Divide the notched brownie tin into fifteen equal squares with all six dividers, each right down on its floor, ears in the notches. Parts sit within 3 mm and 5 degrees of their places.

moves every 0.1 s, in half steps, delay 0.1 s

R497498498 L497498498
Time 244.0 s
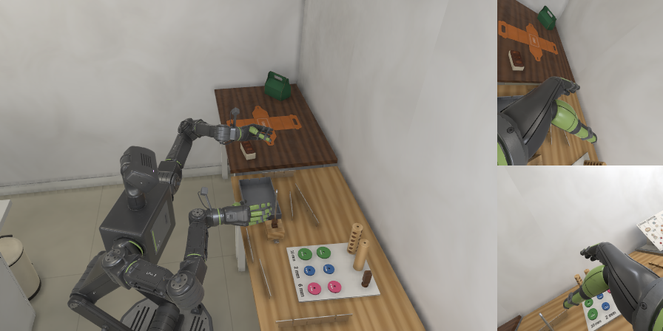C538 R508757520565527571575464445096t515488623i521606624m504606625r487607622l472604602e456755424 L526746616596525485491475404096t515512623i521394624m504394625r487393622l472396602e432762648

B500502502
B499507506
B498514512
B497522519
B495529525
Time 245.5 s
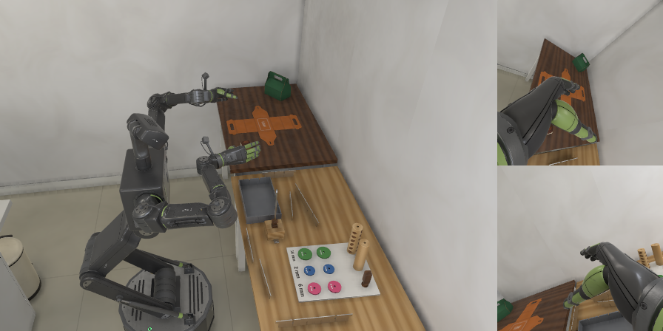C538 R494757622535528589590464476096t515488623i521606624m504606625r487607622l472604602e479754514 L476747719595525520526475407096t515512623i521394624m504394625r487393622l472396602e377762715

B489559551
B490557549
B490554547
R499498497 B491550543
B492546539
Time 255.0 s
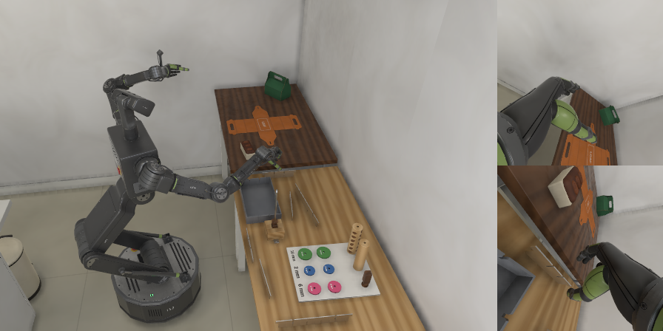C538 R543834678559580515486492599056t515511624i524580625m506584625r490540566l479539560e467816599 L409747784585525547553475419096t515512623i521394624m504394625r487393622l472396602e316762751

R504510501t500510500i500488500m500488500
R501500498t500509500i500488500m501488500
Rt500509500i500495500m501488500
R499498497t500509500i500496500m500495500
Rt500504500m500496500
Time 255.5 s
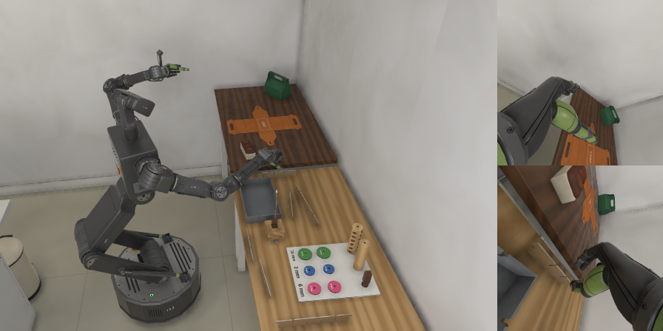C538 R544836678559580515486492599025t515526625i524567625m507566626r490540566l479539560e467816600 L409746784585525547553475419096t515512623i521394624m504394625r487393622l472396602e316762751

Ri500499500m500499500
R499500497t500506498i499496499m500495498r500500499l500500499
R499516497t500504499i500498499m500498499l501500500
R501534498t501510498i499495499m500496499r500501498l500500498
R503550499502500501500t501514496i499493498m499494498r500500497l501500497
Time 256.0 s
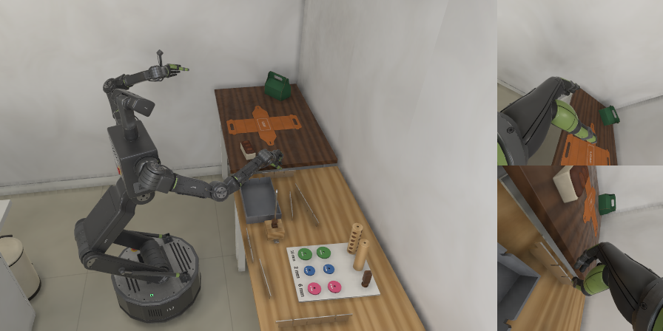C538 R544838678559580514486492599016t515532623i524563625m506563624r490540566l479539559e466816600 L409746784585525547553475419096t515512623i521394624m504394625r487393622l472396602e316762751

R502556501t500496501i500502501m500502501r500500501l500500501
R500546500l500500502
R499526497t499490503
R499510497
R499502497
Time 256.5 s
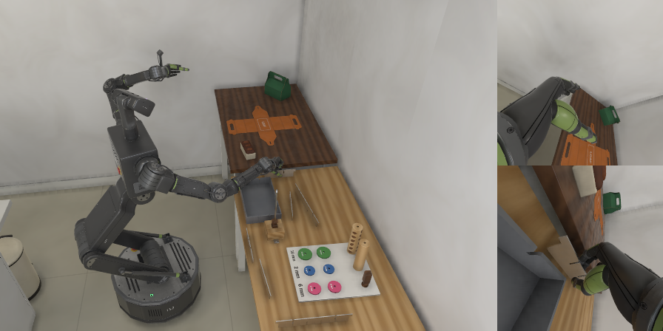C538 R545850679558580515486492599019t515530624i523564625m506564625r490540566l479539559e464819602 L409746784585525547553475419096t515512623i521394624m504394625r487393622l472396602e316762751

hold
hold
hold
hold
hold
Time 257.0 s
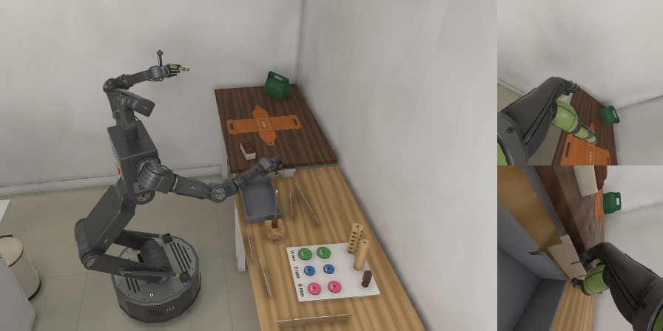C538 R545850679558580515486491599020t515529625i523564625m506564625r490540566l479539559e464819602 L409746784585525547553475419096t515512623i521394624m504394625r487393622l472396602e316762751

hold
hold
hold
hold
hold
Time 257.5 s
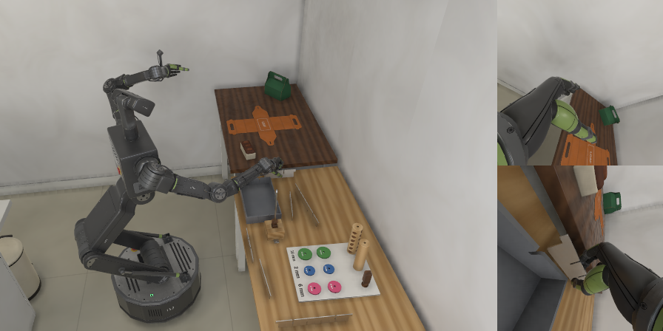C538 R545850679558580515486491599020t515529625i523564625m506564625r490540566l479539559e464819602 L409746784585525547553475419096t515512623i521394624m504394625r487393622l472396602e316762751

hold
hold
hold
hold
hold
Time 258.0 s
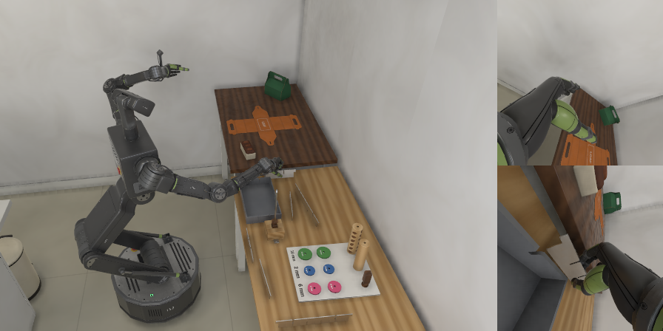C538 R545850679558580515486491599020t515529625i523564625m506564625r490540566l479539559e464819602 L409746784585525547553475419096t515512623i521394624m504394625r487393622l472396602e316762751

hold
hold
hold
hold
hold
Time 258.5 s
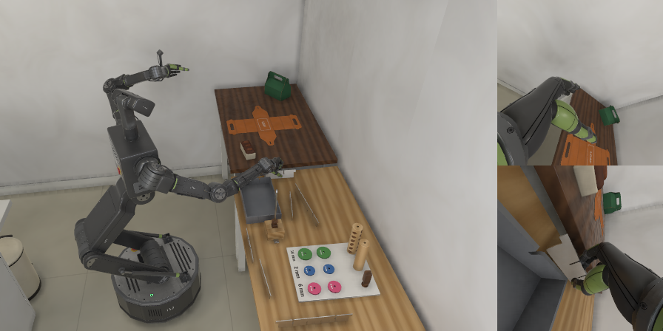C538 R545850679558580515486491599020t515529625i523564625m506564625r490540566l479539559e464819602 L409746784585525547553475419096t515512623i521394624m504394625r487393622l472396602e316762751

hold
hold
hold
R499496490501504498500t500506500i500495500m500495500
R501496484501506498500
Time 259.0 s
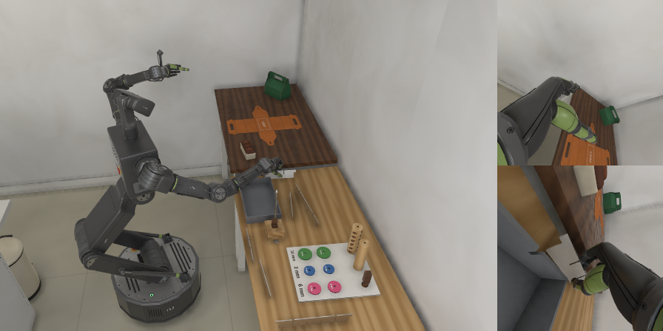C538 R545850679558580515487491599020t515529625i523564626m506564625r490540566l479539559e464819602 L409746784585525547553475419096t515512623i521394624m504394625r487393622l472396602e316762751

R500498486500504500500t500506500i500494500m500495500
Rt500506500i500494500m500495500
Rt500505500i500494500m500495500
Rt500505500i500494500m500494500
Rt500505500i500495500m500494500
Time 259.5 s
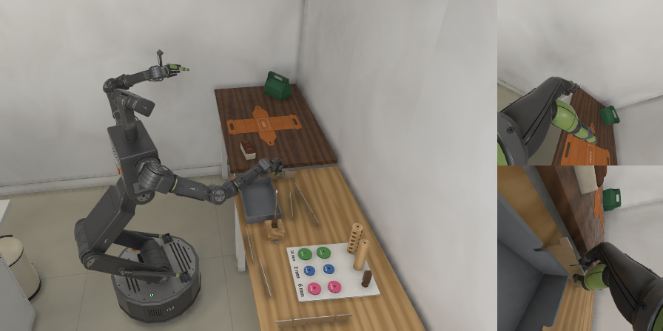C538 R545850677559580513489491599001t515538625i524554626m507555626r490540566l479539559e464821600 L409746784585525547553475419096t515512623i521394624m504394625r487393622l472396602e316762751

Rt501506498i499497499m500498499
Rt502515494i498494497m499495497r500500497l500500498
Rt503522490i497491495m499492494l501500497
R498494499t503524490r500500497
R498476499t503524490i498489495m499489495r500500497l501501497
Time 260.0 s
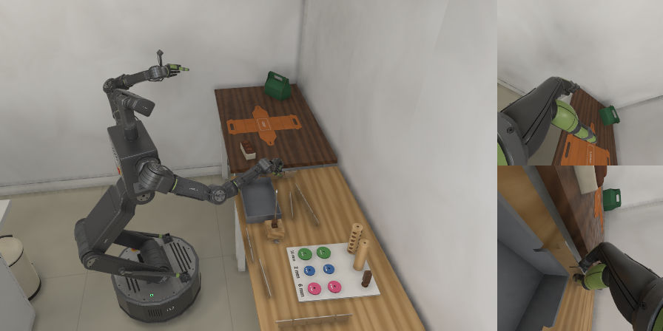C538 R545850677559580513489491599000t515540624i523552626m507554625r490540564l479539557e464821600 L409746784585525547553475419096t515512623i521394624m504394625r487393622l472396602e316762751

R499454497r500500497
R501428496t503522491r500500497l500500498
R495414489m499489494r500500497l500500498
R478420468
R460440444500498500500r500501498l500501498
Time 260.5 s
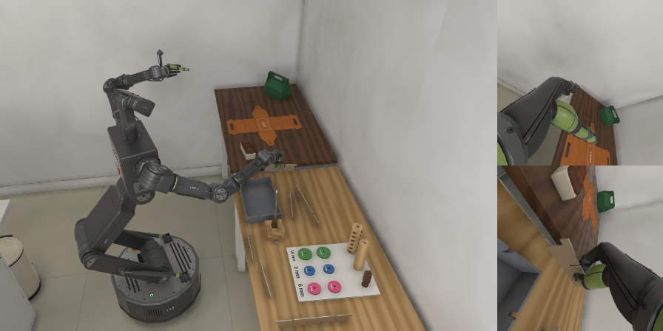C538 R544834675559579514489491599000t515540624i524552626m507553625r490540559l479540554e466817598 L409746784585525547553475419096t515512623i521394624m504394625r487393622l472396602e316762751

R448464427502496501500
R443478421502496501500
R441490419499496502500r499501498l500501499
R441496419499494502500
R439498418
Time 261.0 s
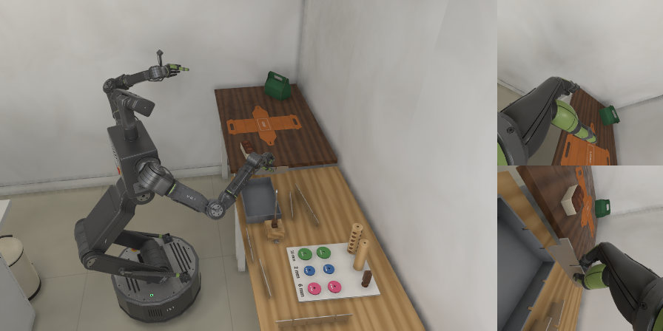C538 R529827654559579516485491598000t515540624i524552626m507553625r490541556l478542551e462825574 L409746784585525547553475419096t515512623i521394624m504394625r487393622l472396602e316762751

R441500419499496502500r500502499
R445510424499496502500
R452522434499496502500
R468532457
R486534478e472518481
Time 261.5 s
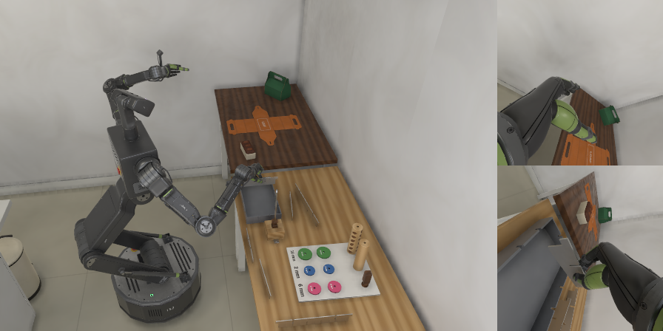C538 R516831636558580517482492598000t515540624i524552626m507553625r490543556l478542551e452830555 L409746784585525547553475419096t515512623i521394624m504394625r487393622l472396602e316762751

R496522492
R498508499
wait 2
R499498497r500498501
hold
Rr500498501
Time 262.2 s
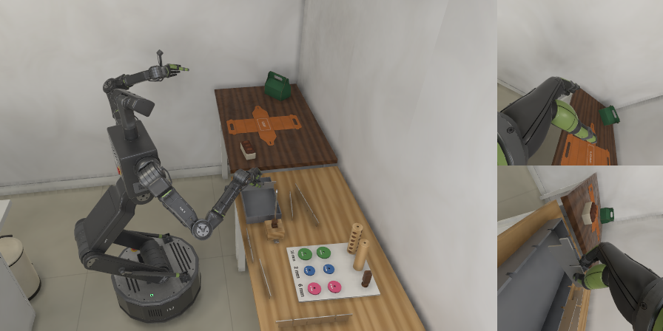C538 R515834635558580517482492598000t515540624i524552626m507553625r490540557l478542551e450832555 L409746784585525547553475419096t515512623i521394624m504394625r487393622l472396602e316762751

Rr500498501
Rr500498501
Rr500498501
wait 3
R499508497506500499500
R501518496508500498500
R501520496506500502500
R499514497502500504500
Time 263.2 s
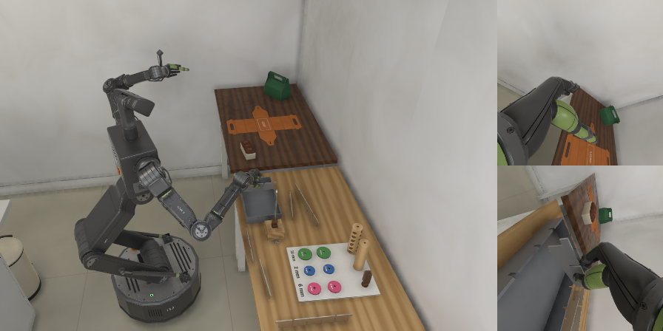C538 R515837635558579520482488598000t515540624i524552626m507553625r490538558l478542551e448833554 L409746784585525547553475419096t515512623i521394624m504394625r487393622l472396602e316762751

R501514498498500506500
R500518500498500506500
R500516500499500504500
R501514498501500503500
R501508498
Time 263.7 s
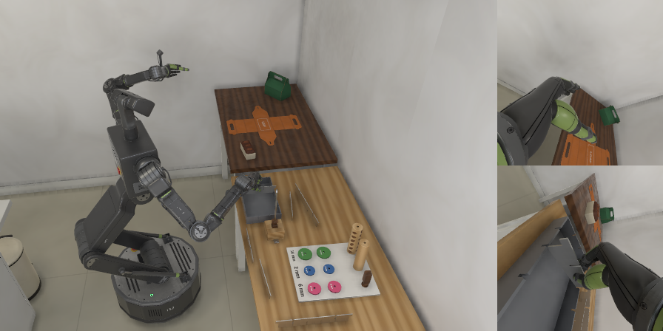C538 R516841635554582519483488598000t515540624i524552626m507553625r490538558l478542551e448834554 L409746784585525547553475419096t515512623i521394624m504394625r487393622l472396602e316762751

R501506498501500498500
R498510499501500496500
R497514498500500493500
R497518498500500493500
R497518498502500494500
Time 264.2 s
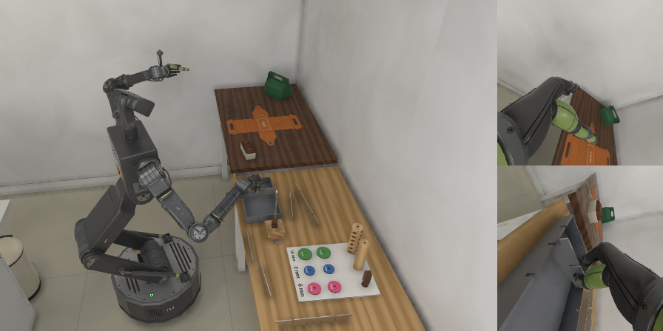C538 R516845635557580520483488598000t515540624i524552626m507553625r490538558l478542551e445836553 L409746784585525547553475419096t515512623i521394624m504394625r487393622l472396602e316762751

R497516498
R498512499
R498510499
R498510499
hold
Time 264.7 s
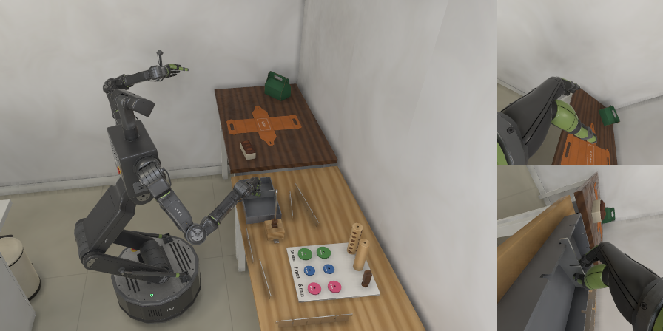C538 R515849635559578520482488598000t515540624i524552626m507553625r490538558l478542551e443837553 L409746784585525547553475419096t515512623i521394624m504394625r487393622l472396602e316762751

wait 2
Rt502517494i498491497m499492496
Rt501506498i499497499m500497499
Rt500499500i500501500m500501500
Rt500497500i500504500m500503500
Rt500496500i501507501m500505500
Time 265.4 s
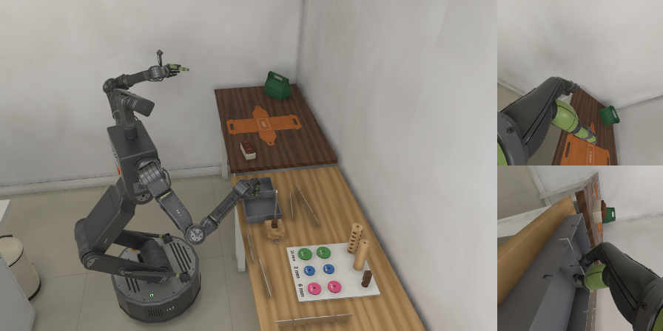C538 R515850635558579520482488598002t515538625i524554626m507555626r490538558l478542551e443837553 L409746784585525547553475419096t515512623i521394624m504394625r487393622l472396602e316762751

Rt500493499i499509499m499507499r500501504l500499501
Rt500495500i499505499m499505500r500500503l501498505
Rt500498500r500502505l500499504
R501496498r500501504l500499502
R501480498l500500502
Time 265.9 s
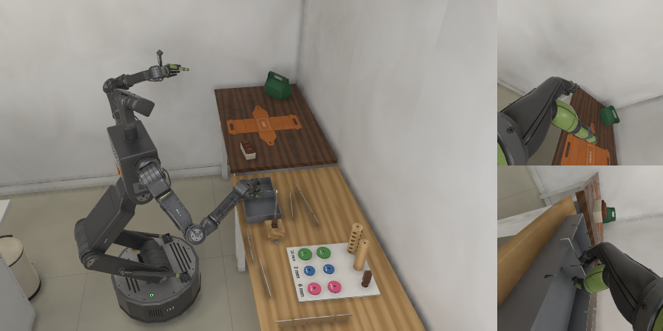C538 R515850635558579520482488598014t515532625i524561625m506561625r490540563l478540555e443837553 L409746784585525547553475419096t515512623i521394624m504394625r487393622l472396602e316762751

R499462497r500500502
R498448492500506500500
R496442481500514500500r500500501l500500502
R493452457501524503500m500499500e495494479
R489468437501530503500e478500468
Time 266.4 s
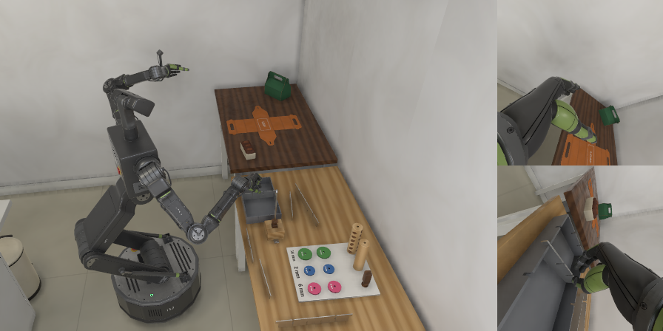C538 R515837630560579514493488599013t515533625i524561625m506561625r490540566l478540558e445834550 L409746784585525547553475419096t515512623i521394624m504394625r487393622l472396602e316762751

R489482430501534503500e468504464
R491488431500536500500l501499501
R491492434499536502500
R492494437501536503500
R491496438501536503500
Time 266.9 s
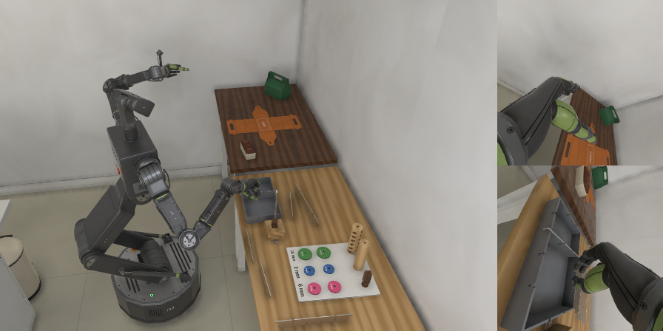C538 R512835611559580495525487596013t515533625i524561625m506560625r490540566l479539559e436835542 L409746784585525547553475419096t515512623i521394624m504394625r487393622l472396602e316762751

R491496441499536502500
R491496441499536502500
R493498442499536502500
R494500441499534502500e478512500
R494498441501534503500
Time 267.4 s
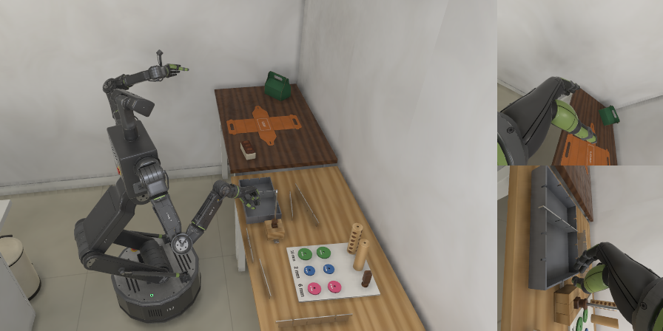C538 R510834594553581476556488582013t515533625i524561625m506560625r490540566l479539559e429838540 L409746784585525547553475419096t515512623i521394624m504394625r487393622l472396602e316762751

R493498442501536503500
R493498442499536502500
R494500441499536502500
R493500438499536502500
R493500438501536503500
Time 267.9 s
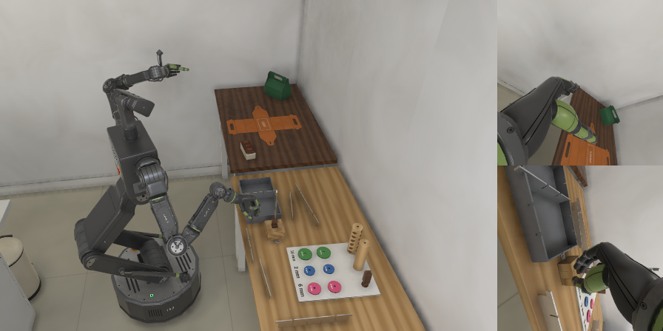C538 R508834577540583461580489559013t515533625i524561625m506560625r490540566l479539559e425840539 L409746784585525547553475419096t515512623i521394624m504394625r487393622l472396602e316762751

R495498436501536503500
R494498433498536503500
R494498431498534503500
R492498432499532502500
R493500435499530502500
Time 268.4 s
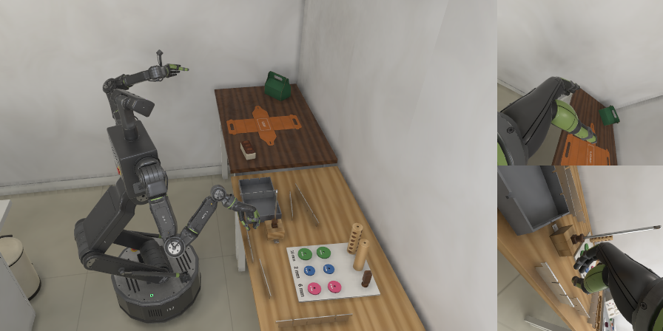C538 R505834559523583450595491530013t515533625i524561625m506560625r490540566l479539559e423840538 L409746784585525547553475419096t515512623i521394624m504394625r487393622l472396602e316762751

R495500446499526502500
R496498459500518500500
R498498477500510500500
hold
hold
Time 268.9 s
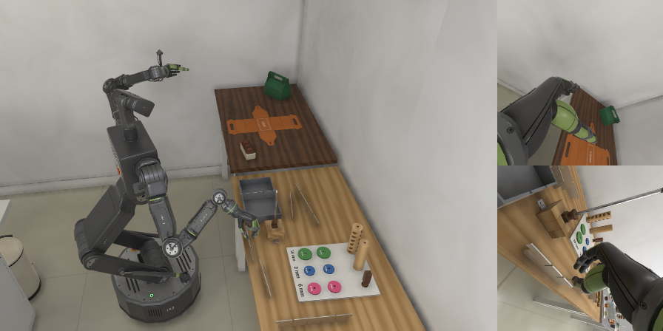C538 R504835549515584448598492516013t515533625i524561625m506560625r490540566l479539559e422840538 L409746784585525547553475419096t515512623i521394624m504394625r487393622l472396602e316762751

hold
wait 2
R503500502
hold
R502500501
hold
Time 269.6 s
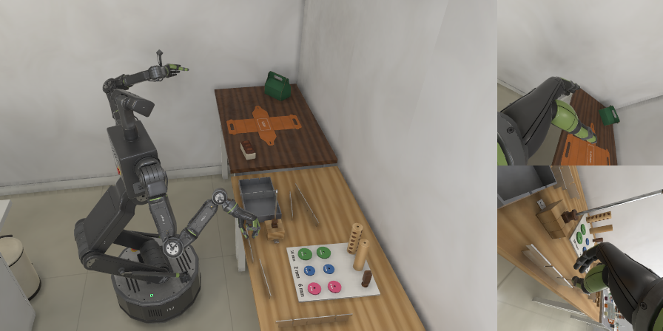C538 R504835550515584447598492516013t515533625i524561625m506560625r490540566l479539559e423840538 L409746784585525547553475419096t515512623i521394624m504394625r487393622l472396602e316762751

hold
R500516500t500497500i500503500m500504500
R500536500
R498550499503500499500t500497500
R498554499
R500548500
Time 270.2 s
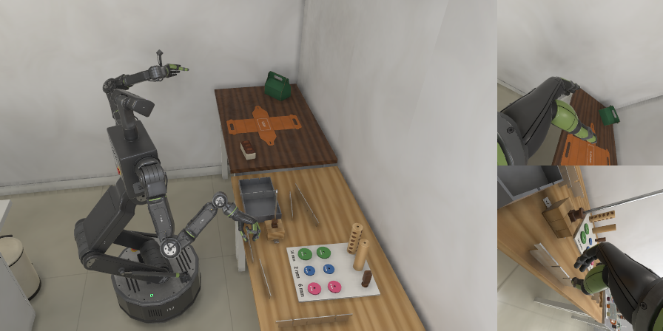C538 R504843550515584448598492516019t515530625i524564625m506564625r490540566l479539559e416843539 L409746784585525547553475419096t515512623i521394624m504394625r487393622l472396602e316762751

R500536500
R500526500
R500520500
R500510500
hold
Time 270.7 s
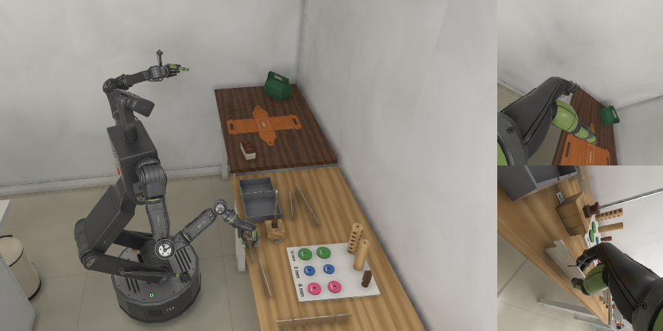C538 R504851550515584448598492516020t515529625i524564625m506564625r490540566l479539559e412845540 L409746784585525547553475419096t515512623i521394624m504394625r487393622l472396602e316762751

hold
Rt500506500i500495500m500495500
hold
Rt500506500i500495500m500494500
Rt500506500i500495500m500494500
Rt500505500i500495500m500494500
